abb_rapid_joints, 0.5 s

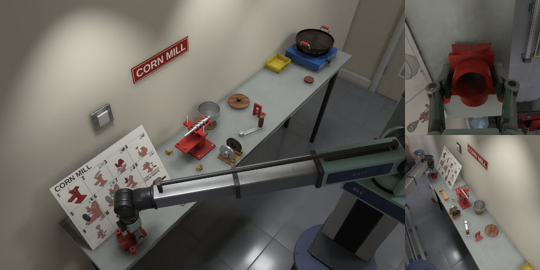R joints 42 84 250 250 0 -84 144, 755 -643 38, -1 0 -100, 12 99 0, 53. Torso joints 701. Base. Camera 1062 -35 1275, -51 -44 -74, -65 76 0
MoveAbsJ [42.3,83.7,249.7,249.7,-0.4,-83.7,144.4], vmax, fine, tool0;
g_MoveTo 53.5;
Set_torso [701.3];
Set_base [0.0,0.0,0.0];

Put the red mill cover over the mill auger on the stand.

MoveAbsJ [48.3,87.1,215.1,215.1,-0.3,-87.0,137.8], vmax, fine, tool0;
g_MoveTo 43.7;
Set_base [-0.1,0.0,0.0];
